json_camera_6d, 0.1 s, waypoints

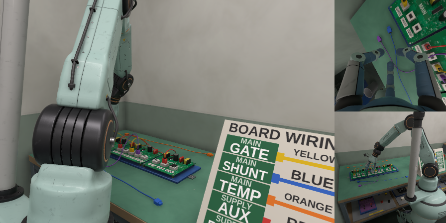R -288 76 1002, -45 80 41, 86 51 -6, 32, tips 0 -24 147, 21 12 147, -21 12 147. Base. Camera 401, 1 -98 -19
{"arm": {"position": [-0.288, 0.076, 1.002], "rotation": [0.258, -0.320, 0.912, 0.857, 0.512, -0.062], "gripper": 0.032, "thumb": [0.000, -0.024, 0.147], "index": [0.021, 0.012, 0.147], "middle": [-0.021, 0.012, 0.147]}, "base": [0.000, 0.000, 0.000]}

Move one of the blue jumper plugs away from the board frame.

{"arm": {"position": [-0.314, 0.086, 1.016], "rotation": [0.498, -0.257, 0.829, 0.688, 0.699, -0.196], "gripper": 0.032, "thumb": [0.000, -0.024, 0.147], "index": [0.021, 0.012, 0.147], "middle": [-0.021, 0.012, 0.147]}, "base": [-0.001, 0.000, 0.000]}
